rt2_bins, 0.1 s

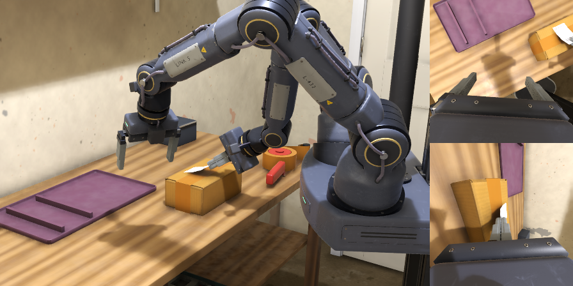R 399 -195 117, 71 -41 -57, 49 -29 82, 0. L 543 52 211, 17 -30 -94, -87 -50 1, 110. Base. Camera 339 1385 691, 3 -95 -31, -100 -4 2

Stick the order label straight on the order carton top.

0 128 128 125 128 127 129 215 128 128 128 128 128 128 0 128 128 128
